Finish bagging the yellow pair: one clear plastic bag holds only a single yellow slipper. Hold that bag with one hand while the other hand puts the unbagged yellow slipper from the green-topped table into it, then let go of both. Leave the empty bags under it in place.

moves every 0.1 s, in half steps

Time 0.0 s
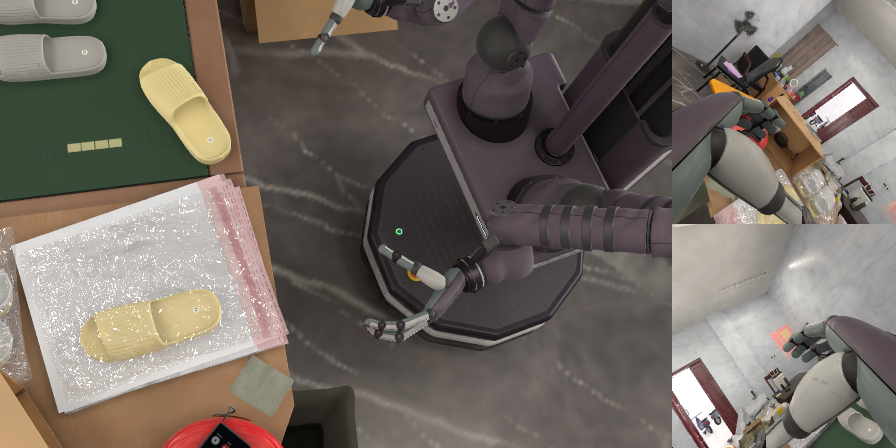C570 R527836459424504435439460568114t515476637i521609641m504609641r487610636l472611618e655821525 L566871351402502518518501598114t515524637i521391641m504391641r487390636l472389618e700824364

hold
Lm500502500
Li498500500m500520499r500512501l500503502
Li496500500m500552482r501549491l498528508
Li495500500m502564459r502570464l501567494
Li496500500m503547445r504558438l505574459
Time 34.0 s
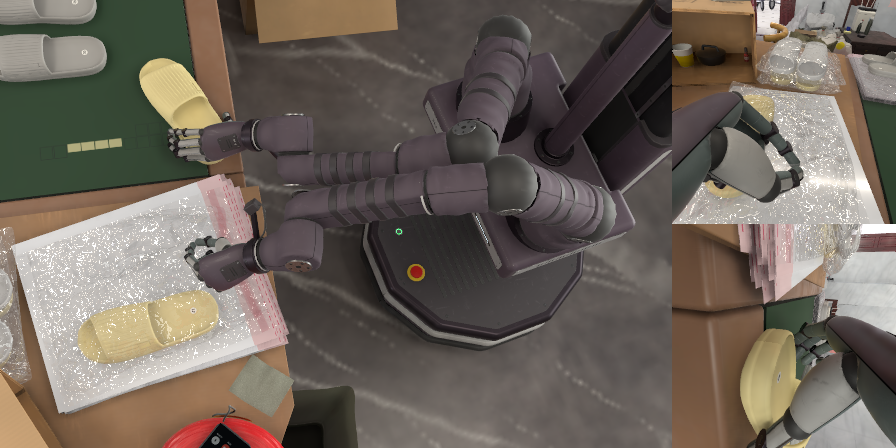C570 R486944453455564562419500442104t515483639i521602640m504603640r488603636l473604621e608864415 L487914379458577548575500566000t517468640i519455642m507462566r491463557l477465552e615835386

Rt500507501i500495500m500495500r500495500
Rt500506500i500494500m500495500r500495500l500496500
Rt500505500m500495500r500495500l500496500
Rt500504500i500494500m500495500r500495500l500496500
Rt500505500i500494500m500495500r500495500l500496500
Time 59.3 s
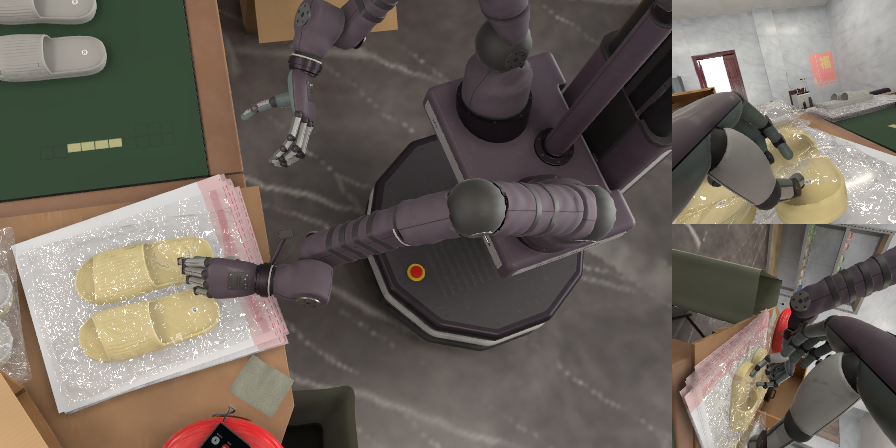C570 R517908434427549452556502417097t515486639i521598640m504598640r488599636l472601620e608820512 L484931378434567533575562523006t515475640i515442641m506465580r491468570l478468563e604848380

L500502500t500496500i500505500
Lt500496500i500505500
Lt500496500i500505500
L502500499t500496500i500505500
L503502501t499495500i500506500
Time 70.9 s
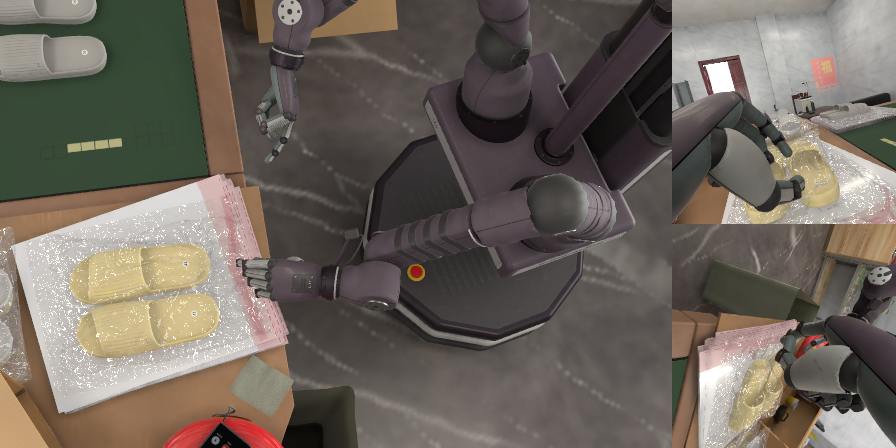C570 R508899435427553456566536434000t534588606i529618640m505532567r491529561l478530557e607820508 L514909371433567533574562523011t515478640i515438640m507465580r491468570l478468563e631827375

L562432439
L549448452
L529468473
hold
L505494496
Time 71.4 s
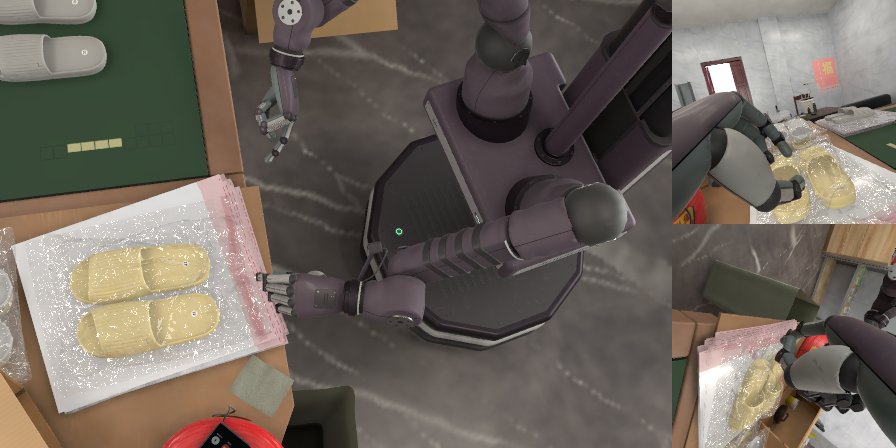C570 R508899434427553456566536434000t534588606i529618640m505532567r491529561l478530557e607820508 L522901363434567534575562523011t515478640i515438640m507465580r491468570l478468563e644822370

hold
hold
hold
Rt500498503i500499500m500500501
Rt499481519i497497500m500498515r500498506l500500501
Rt493445536i494495500m500513548r500500532l500494518
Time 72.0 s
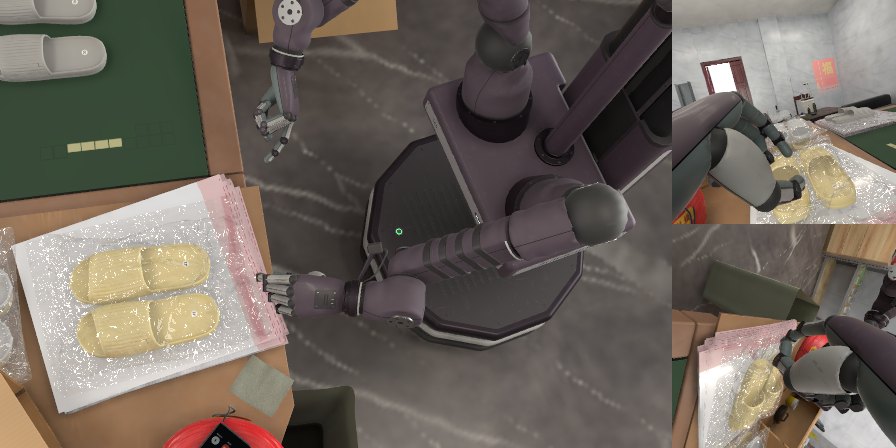C570 R508899434427553456566536434000t534577619i527615640m505529577r491527566l478530558e607820508 L522900363434567534575562523011t515478640i515438640m507465580r491468570l478468563e644822370

Rt487417532i493494500m499545566r498533566l496506551
Rt483412511i495495500m500570552r497568564l492549565
Rm499555523r497577536l491583540
Rt493471493m499526504l496563511
Rm499516500r499521499l502530494
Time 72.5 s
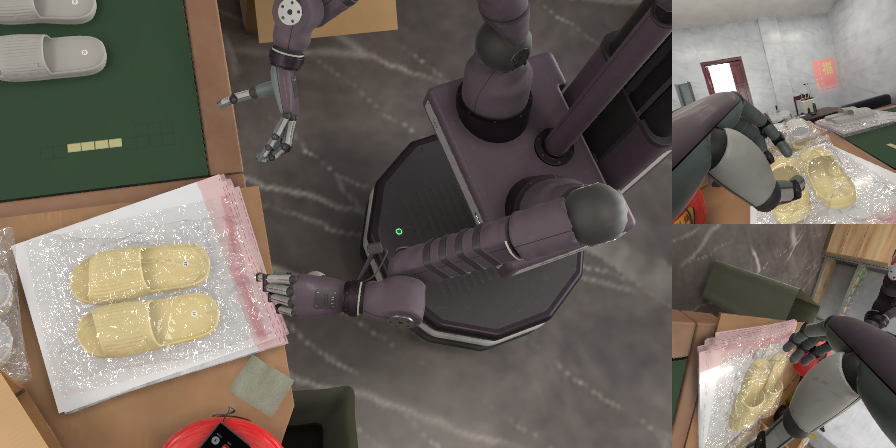C570 R508899434427553457566536434111t516478638i521609640m504599641r487606636l470602623e607820508 L522900363434567534575562523011t515478640i515438640m507465580r491468570l478468563e644822370

Rt499496499r500506499l503512494
hold
Rl500506497
hold
hold
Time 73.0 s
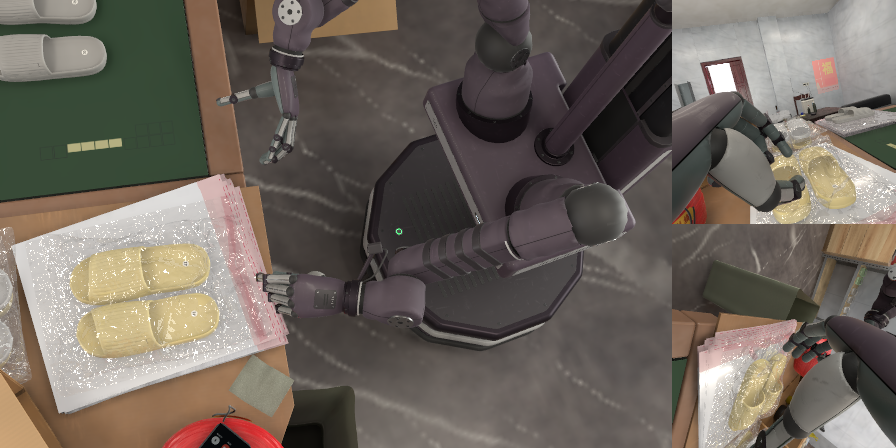C570 R508899434427553456566536434114t515476637i521609640m504610640r487610636l472611618e607820508 L522900363434567534575562523011t515478640i515438640m507465580r491468570l478468563e644822370

hold
hold
hold
hold
hold
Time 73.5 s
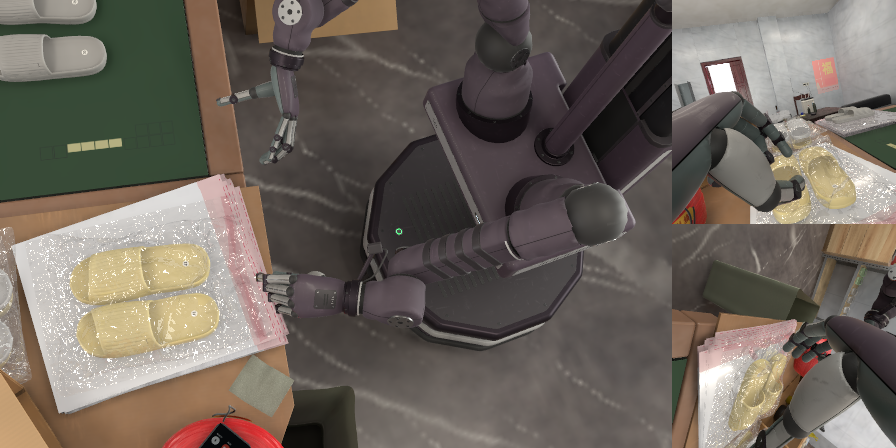C570 R508899434427553456566536434114t515476637i521609640m504610640r487610636l472611618e607820508 L522900363434567534575562523011t515478640i515438640m507465580r491468570l478468563e644822370

hold
hold
hold
hold
hold
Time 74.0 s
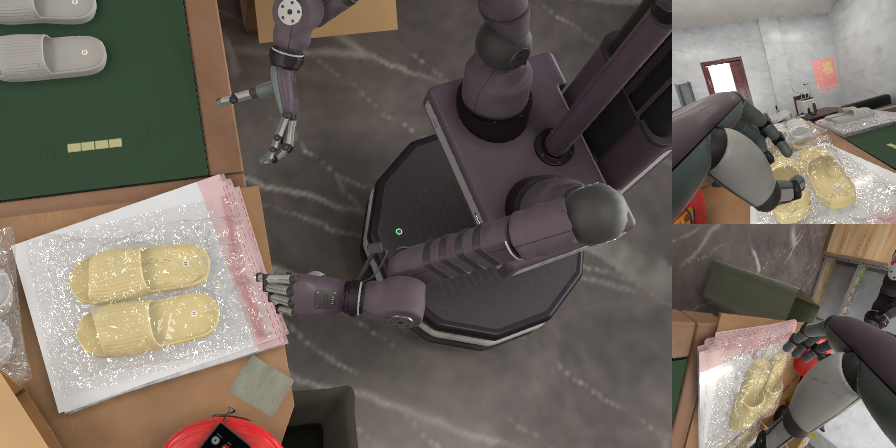C570 R508899434427553456566536434114t515476637i521609640m504610640r487610636l472611618e607820508 L522900363434567534575562523011t515478640i515438640m507465580r491468570l478468563e644822370

done
